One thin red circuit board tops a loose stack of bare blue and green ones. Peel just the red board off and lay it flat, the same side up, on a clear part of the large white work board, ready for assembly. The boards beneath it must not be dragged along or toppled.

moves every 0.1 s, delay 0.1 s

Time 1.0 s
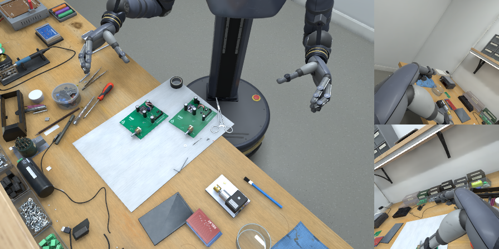C555 R439653414537539416415478452096t515488623i521606624m504606625r487607622l472604602e472680530 L572647382419519445448520583096t515512623i521394624m504394625r487393622l472396602e626690489

hold
Rm500498500
Ri498500500m500481499r500489501l500498501
Ri496500500m500456485r500458494l502476507
Ri495500500m502445462r502437467l506446496
Rm502460457r503450448l507440468
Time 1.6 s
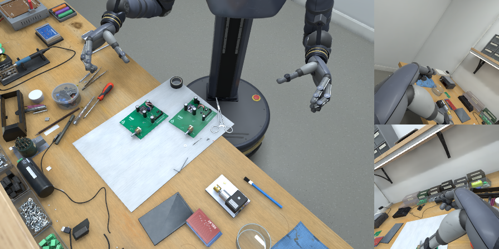C555 R439653414537539416415478452080t515488623i517606624m504560608r488561613l474576609e472680530 L572647382419519445448520583096t515512623i521394624m504394625r487393622l472396602e626690489

Ri498500500m502483470l505463455
Rl501489465
Rm500499494l500500486
Rt500501500i500499500m500500495r500501495l500501494
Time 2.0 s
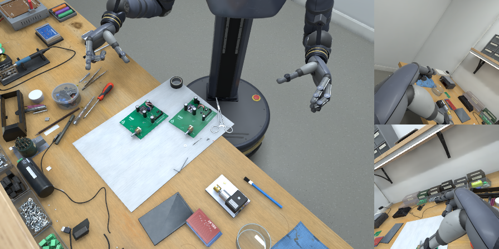C555 R439653414537539416415478452072t515488623i515605624m506543578r490539571l478538563e472680530 L572647382419519445448520583096t515512623i521394624m504394625r487393622l472396602e626690489

R504501495501500500500t500509501i500491501
R509501486503499501500t500514501i500488501
R515502475506499502500t500514499i500485495
R519503467507499503500t500512493i500486489
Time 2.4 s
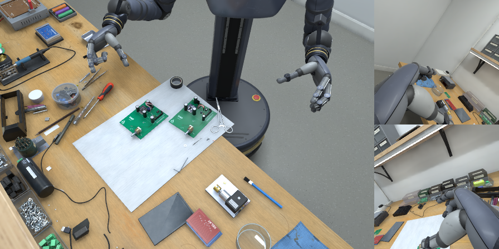C555 R442654411538542417415479451055t515499624i515594625m506543574r490540566l479539560e472682527 L572647382419519445448520583096t515512623i521394624m504394625r487393622l472396602e626690489

R523504461508499503500t500513485i500487483
R526505458509498503500t501510485i500496493
R528505456509498503500t500504491i500497494
R528506455508499503500t499502498i500499500
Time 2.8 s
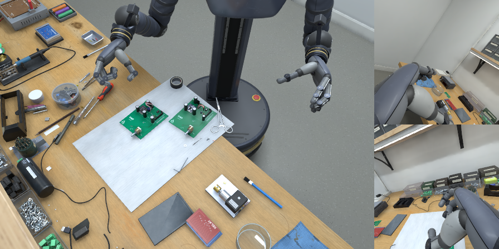C555 R454656391537555425418482446032t516515609i516580611m506543574r490540566l479539560e467689500 L572647382419519445448520583096t515512623i521394624m504394625r487393622l472396602e626690489

R528507455508499504500t500506500i501493498m500500498r500500498l500500498
R528507455508498504500t500503499i500498499m500500499r500500499l500500499
R528507455508498503500t501506498i501495498m500500498r500500498l501500498
R528508456508498503500t500498499i500503499m500500501r500500501l501500501
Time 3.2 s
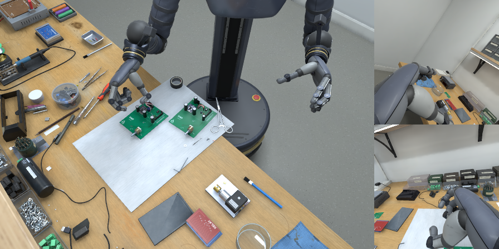C555 R464659374536564432420484443026t516519608i516575608m506543573r490540565l478539559e468689482 L572647382419519445448520583096t515512623i521394624m504394625r487393622l472396602e626690489

R528508456508499503500t500497499l500500501
R528509455508499503500
R529510455508498503500e503484457
R528511456508498503500e498480459
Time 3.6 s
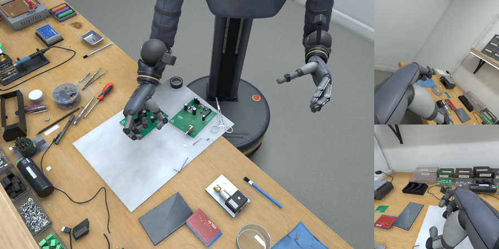C555 R478664352534574443422489438029t516516607i516578608m506543574r490540566l478539559e473684457 L572647382419519445448520583096t515512623i521394624m504394625r487393622l472396602e626690489

R526512457508499503500e503479460
R527513457508499502500e503476461
R528515456508498502500e500472461
R527517457508498503500e503470462
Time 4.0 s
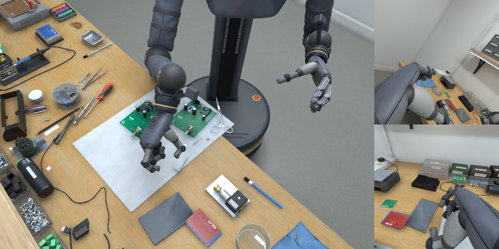C555 R488669336532582452423493436029t516516607i516578608m506543574r490540566l478539559e474677444 L572647382419519445448520583096t515512623i521394624m504394625r487393622l472396602e626690489

R525520459508498503500e504467464
R524521462508498502500e506465466
R519521469507499502500e513471472
R514520476506499502500
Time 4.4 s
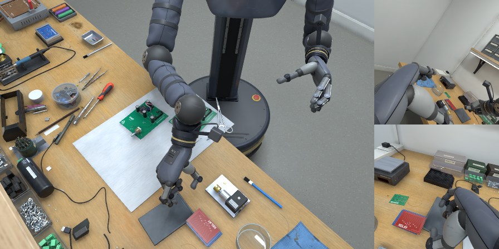C555 R499678319529588463425497433029t516516607i516578608m506543574r490540566l478539559e475662428 L572647382419519445448520583096t515512623i521394624m504394625r487393622l472396602e626690489

R510516485504499501500
R506510492502499500500
R502505497501500500500
R501502499
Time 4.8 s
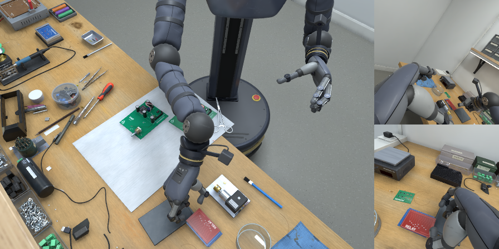C555 R502684313528591469426500433029t516516607i516578608m506543574r490540566l478539559e482655421 L572647382419519445448520583096t515512623i521394624m504394625r487393622l472396602e626690489

hold
hold
R501500500
R506502497
R512505493
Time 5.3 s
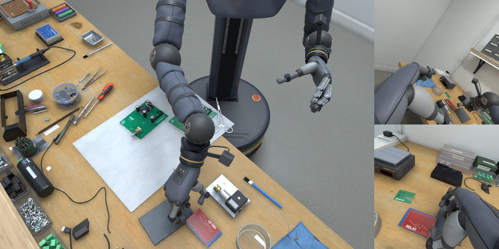C555 R502685313528591469426500433029t516516607i516578608m506543574r490540566l478539559e482655421 L572647382419519445448520583096t515512623i521394624m504394625r487393622l472396602e626690489

R514513492
R512519493
R506520496
R502516499
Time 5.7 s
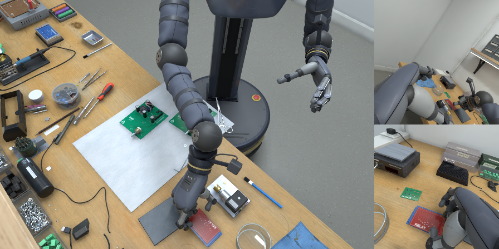C555 R508691309528591469426500433029t516516607i516578608m506543574r490540566l478539559e489653419 L572647382419519445448520583096t515512623i521394624m504394625r487393622l472396602e626690489

R500513501
R501509501
R500506500
R500504500
